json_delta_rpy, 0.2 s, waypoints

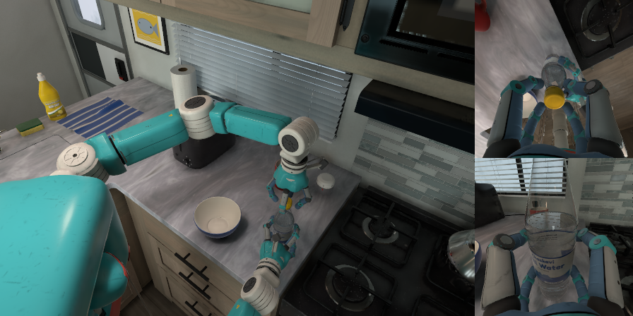R 550 199 83, 48 87 -11, 59 -41 -70, 79, tips 0 -48 124, 42 0 123, 0 44 123, -47 0 123. L 546 199 212, 0 0 -100, 87 -50 0, 44, tips 0 29 123, 29 0 123, 0 -29 123, -29 0 123. Camera 348 -320 819, 9 76 -65, 99 -11 1

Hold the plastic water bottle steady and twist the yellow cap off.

{"right": {"position": {"x": -0.2, "y": 0.0, "z": 0.8}, "rotation": {"roll": -0.4, "pitch": 0.0, "yaw": 0.5}, "grip": 0.52, "thumb": {"thumb_x": 0.0, "thumb_y": 12.6, "thumb_z": -0.8}, "index": {"index_x": -22.0, "index_y": 1.0, "index_z": -5.0}, "middle": {"middle_x": -2.0, "middle_y": -25.9, "middle_z": -5.2}, "ring": {"ring_x": 28.9, "ring_y": 1.0, "ring_z": -6.0}}, "left": {"position": {"x": -2.9, "y": -1.4, "z": 0.6}, "rotation": {"roll": 0.0, "pitch": 0.4, "yaw": 0.8}, "grip": 0.09, "thumb": {"thumb_x": 0.0, "thumb_y": -9.3, "thumb_z": -2.9}, "index": {"index_x": -13.1, "index_y": 0.0, "index_z": -5.0}, "middle": {"middle_x": 0.0, "middle_y": 12.6, "middle_z": -4.7}, "ring": {"ring_x": 12.7, "ring_y": 0.0, "ring_z": -5.0}}}
